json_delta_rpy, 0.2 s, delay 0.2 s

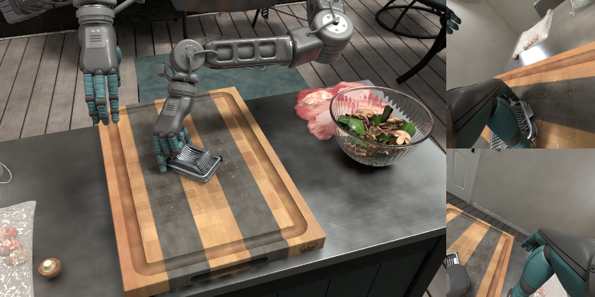R 573 -276 257, 0 0 -100, 100 0 0, 96, tips 15 -12 123, 21 106 124, 4 106 125, -13 107 122. L 523 -171 60, 13 17 -98, -81 58 -1, 62, tips 15 6 125, 15 -100 125, 6 -43 74, -10 -40 66. Base. Camera 1264 -145 723, -75 8 -66, 11 99 0

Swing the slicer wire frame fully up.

{"left": {"grip": 0.47, "thumb": {"thumb_x": 0.0, "thumb_y": -5.5, "thumb_z": 0.0}, "index": {"index_x": 0.0, "index_y": 6.5, "index_z": -0.2}}}
